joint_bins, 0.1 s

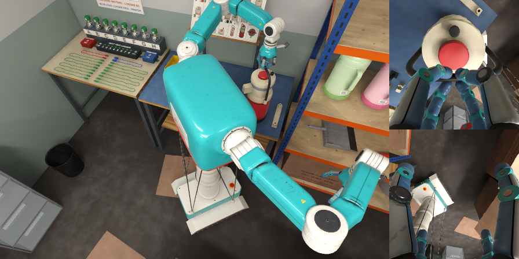R joints 18 105 -18 115 -79 83 8, 334 -509 1108, 1 -2 -100, -96 -29 0, 126, tips 0 -72 124, 72 0 123, 0 73 123, -73 0 123. L joints 101 57 -83 110 -71 83 16, 407 148 1169, -1 0 -100, 56 -83 -1, 11, tips 0 11 122, 12 0 123, 0 -13 123, -12 0 123. Torso joints 555. Base. Camera -256 -611 2019, 18 54 -82, 92 -40 -6

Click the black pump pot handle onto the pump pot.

128 128 128 128 128 128 128 255 128 128 128 128 128 128 128 128 128 128 128 128 128 127 128 128 128 128 128 0 128 128 128 128 128 128 128 128 128 128 128 128 128 128 128 128
